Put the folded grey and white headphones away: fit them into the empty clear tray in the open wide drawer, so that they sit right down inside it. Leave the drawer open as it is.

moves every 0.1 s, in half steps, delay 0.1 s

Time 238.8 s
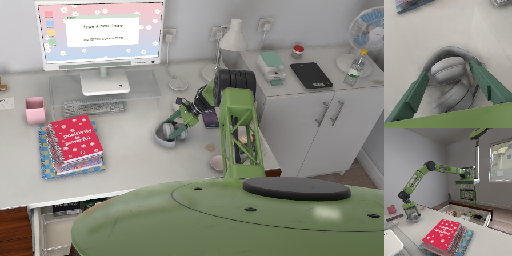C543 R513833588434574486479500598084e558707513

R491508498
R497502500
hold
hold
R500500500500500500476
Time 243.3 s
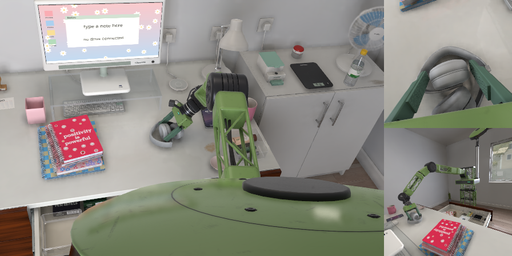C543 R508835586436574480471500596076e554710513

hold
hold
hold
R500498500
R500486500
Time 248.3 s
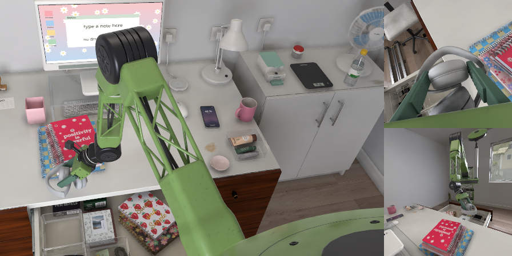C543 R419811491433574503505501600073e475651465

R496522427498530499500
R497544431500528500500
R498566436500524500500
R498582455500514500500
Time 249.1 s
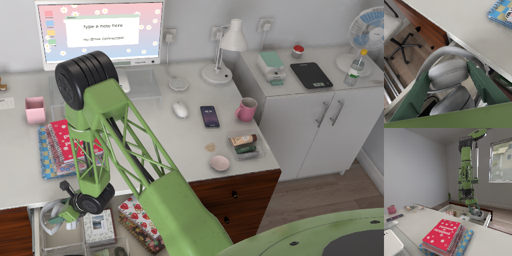C543 R418836470436575520531501595073e454675462

R503540500
R503518500
hold
R500498500
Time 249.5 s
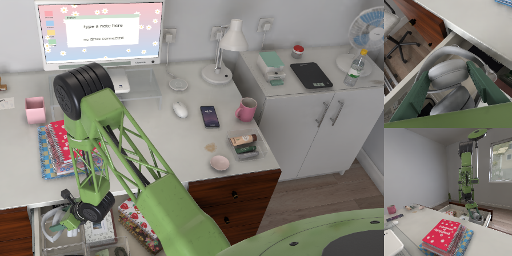C543 R418843470436574520531501595073e453681464

hold
R499500502
R499508507502502501500
R501520514
R501530511
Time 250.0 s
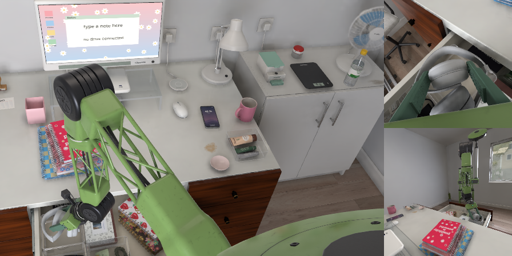C543 R418845472436574521532501595073e453683465

R501534506
R502536501
R502536501
R500532500
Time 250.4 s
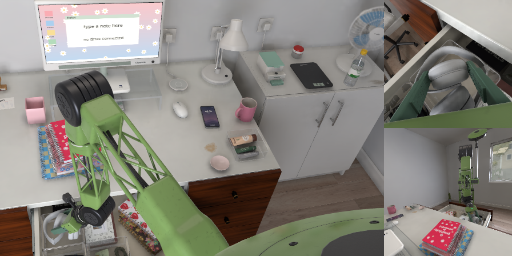C543 R418853472436574521532501595073e452691467

R498528499
R500524500
R501520498
R500516500
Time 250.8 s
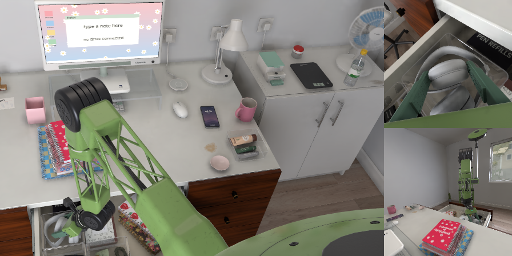C543 R418859472436574521532501595073e451697468

R500512500
hold
hold
hold
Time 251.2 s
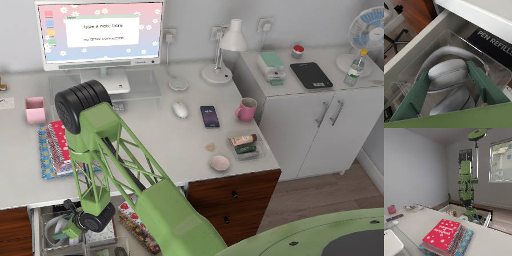C543 R418860472436574521532501595073e451698468

R500502500500500500511
hold
hold
hold
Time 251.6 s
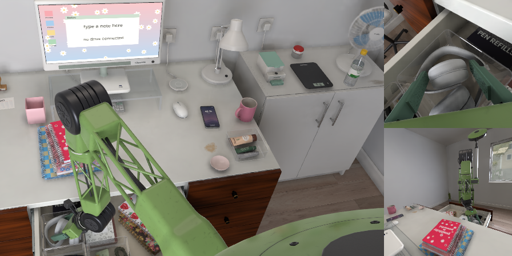C543 R418860472436574521532501595084e451699468

R501498498
R511488496
R521476494
R528466492
R533460488
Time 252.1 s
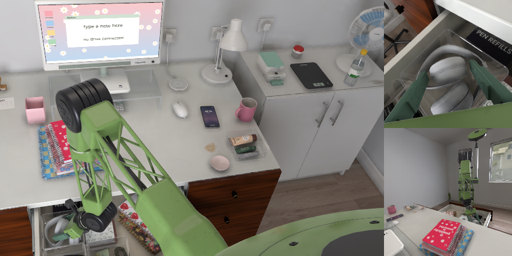C543 R421857471436574521532501595084e453694469

R543446486
R552432483502502501500
R556416482502504507500
R556410482505506512500
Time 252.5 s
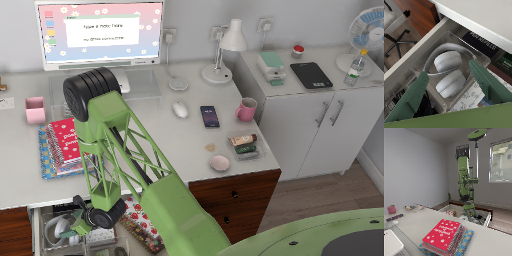C543 R431844468436573522533500594084e460682471

R554412485507506514500
R545422486505506512500
R534442490
R524462493502502504500
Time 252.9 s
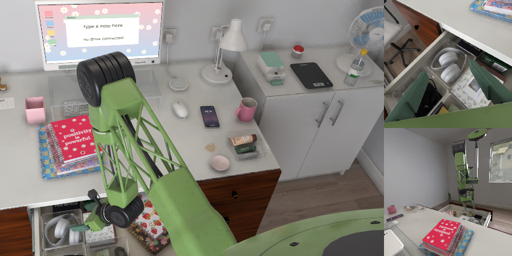C543 R441827465431566528537500593084e468672472

R511482496
hold
hold
hold
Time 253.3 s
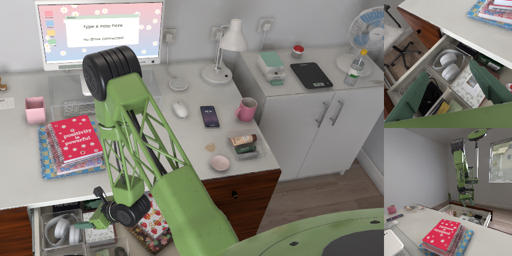C543 R444823464430566529538500593084e469671472

hold
hold
hold
hold
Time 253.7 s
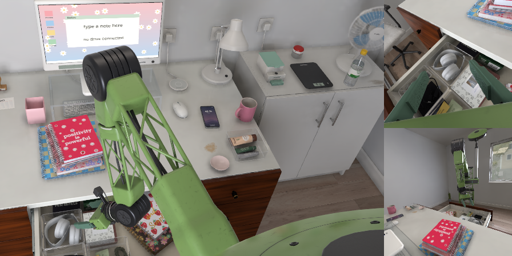C543 R444823464430566529538500593084e470671472

hold
hold
hold
hold
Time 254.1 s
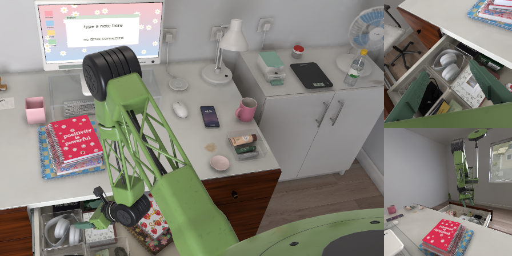C543 R444823464430566529538500593084e470671472

done
